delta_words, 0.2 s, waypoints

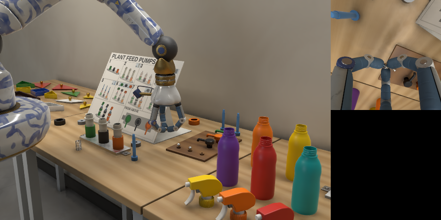R -1 358 1043, 1 100 1, 73 -1 69, 8, tips 0 -13 132, 10 6 132, -10 5 132. Base. Camera 435, 0 27 96, 100 1 0

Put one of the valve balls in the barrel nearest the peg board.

R left 51 up 16 away 10 tipleft 1 close 8t500502498i495497497m505497497 B500500500
